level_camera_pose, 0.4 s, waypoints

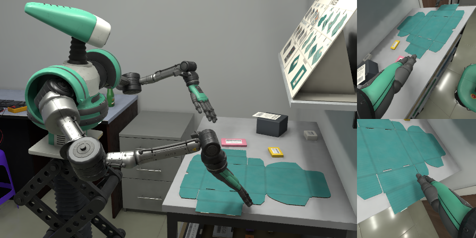R 108 598 1056, -30 96 1, 87 27 41, 30, tips 55 104 75, 27 143 97, 5 153 102, -17 145 97, -39 121 88. L 59 527 1692, -27 96 -2, -75 -20 62, 30, tips 56 -104 74, 27 -144 97, 4 -153 102, -17 -145 97, -39 -120 88. Base. Camera 636, 0 30 95, 100 1 0
R527650514470596501587527541030t500500500i500500500m500500500r500500500l500500500 L515632673473596498425480562030t500500500i500500500m500500500r500500500l500500500 B500500500

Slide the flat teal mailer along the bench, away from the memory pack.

R527650514470595501587527541029i500500499l500502497 L531627649472595510434473570029i500500499r500500501l499497497
